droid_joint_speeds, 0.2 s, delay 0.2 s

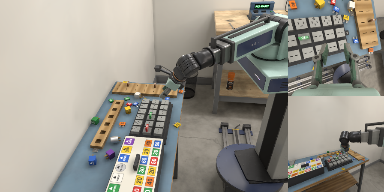R joints -28 85 25 21 -36 -79 -127, 583 134 967, 39 -45 -80, -40 -87 30, 38. Torso joints 701. Base. Camera 674 1113 1588, 0 -84 -54, -100 3 -6

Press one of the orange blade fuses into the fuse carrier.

[0.68, 0.05, -0.018, -0.018, 0.88, -0.31, -0.90, 0.60, 0.000, 0.000, 0.000, 0.00]
